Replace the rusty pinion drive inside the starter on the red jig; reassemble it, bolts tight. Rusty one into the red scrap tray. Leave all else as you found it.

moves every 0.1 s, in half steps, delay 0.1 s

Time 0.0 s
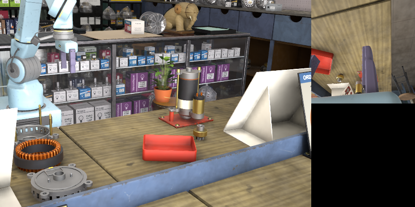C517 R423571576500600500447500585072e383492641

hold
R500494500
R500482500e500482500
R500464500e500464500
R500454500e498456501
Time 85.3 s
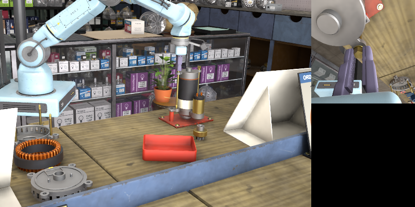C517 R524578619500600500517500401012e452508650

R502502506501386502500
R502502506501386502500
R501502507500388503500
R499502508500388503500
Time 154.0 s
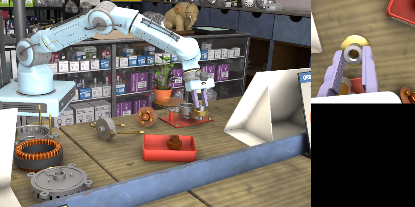C517 R541602575521591464414500449027e454531608

R489422564500518500500
R487436581500522500500
R486450589500526500500
R485464595500528500500
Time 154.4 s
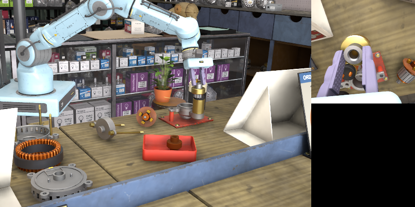C517 R538584592515591461407500463027e452518619

R483474596499528498500
R481490603500528500500
R483508599500528500500
R486534587500524500500
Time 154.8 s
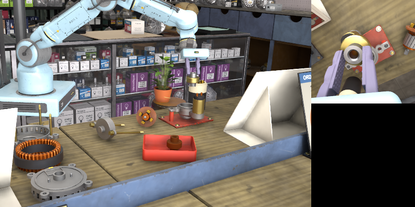C517 R535580610508591459402500480027e452512632

R489556567500518500500e518518527
R491572545500512500500e521528511
R494578525500508500500
R497564512
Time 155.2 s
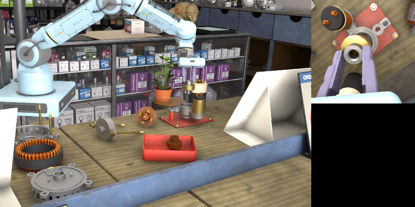C517 R532593626502591458400500496027e456515639

R499546506
R498520501
hold
R500496500
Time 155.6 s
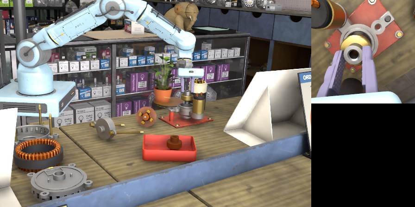C517 R532602627501591458400500497027e459520639

hold
R501500502
R500510500
R502522499
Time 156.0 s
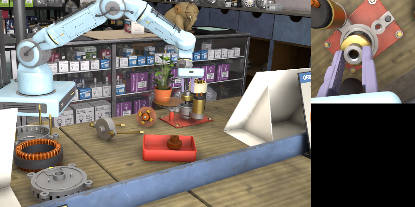C517 R532603627501591458400500496027e459520639

R502532499
R501536502
R498532501
R498522501
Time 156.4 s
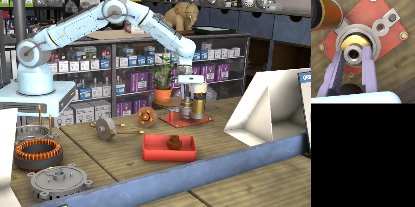C517 R532609627501591458400500496027e461523639

R500518500
R500514500
R500508500
hold
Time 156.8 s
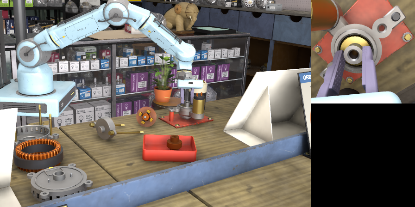C517 R532614627501591458400500496027e462526639

hold
R500502500500500500516
hold
R500502500
hold
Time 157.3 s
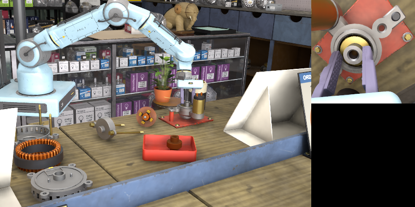C517 R532614627502591458400500496038e462526639

R497492500
R494478499
R496460501
R499442506503502500500
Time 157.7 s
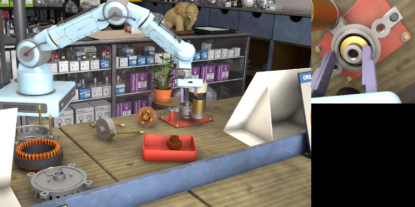C517 R531612627502591458400500496043e462524639

R504436525507504499500
R509448551516508501500
R516460573523514500500
R519466589527518499500
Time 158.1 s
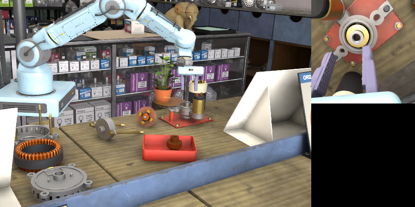C517 R532600632500593463400500500043e459519640

R520466601532518498500e510512513
R521468602530516497500
R521474592529516495500
R516482583525516496500
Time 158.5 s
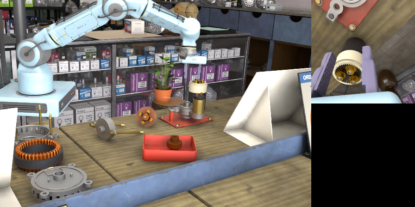C517 R536593650498598482401500511043e460521644

R514500560519512498500
R507522535512506499500
R504528515506502498500
R501514504
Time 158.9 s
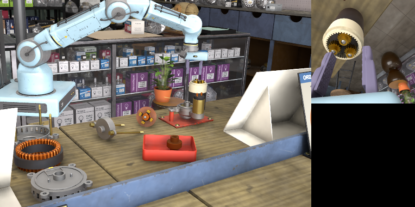C517 R539591666499600498402500520043e462524647

hold
hold
hold
R504512505500498500470
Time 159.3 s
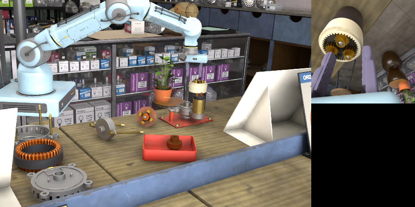C517 R539594667500600500402500521043e463524646

R506522511
R506526511500498500500
R502520506500498500500
R500520503
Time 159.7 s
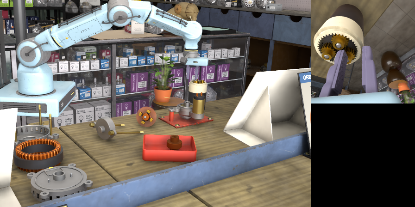C517 R540598669500600500402500519018e464527647

R500520500
R502518499
R502516499
hold
